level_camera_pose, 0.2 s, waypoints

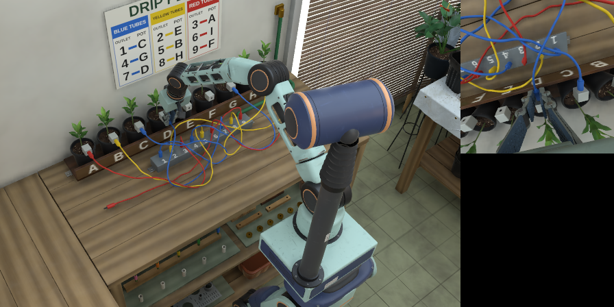R -175 1350 1410, -19 95 26, -82 -1 -57, 13. Base. Camera 1486, 3 73 68, 100 -4 0
R456838602481595526418499443013 B500500500

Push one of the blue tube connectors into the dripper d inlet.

R455838605480594527418499443000
